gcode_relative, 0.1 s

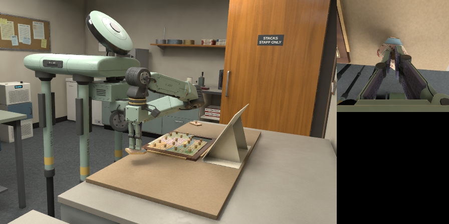R 467 -276 87, 0 -1 -100, 8 -100 1, 8. Base. Camera 950 -1096 403, -40 90 -20, 91 41 4

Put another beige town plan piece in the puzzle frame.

G91 G1 X5.5 Y20.3 Z1.1 A-0.2 B0.0 C-7.4 S0.3
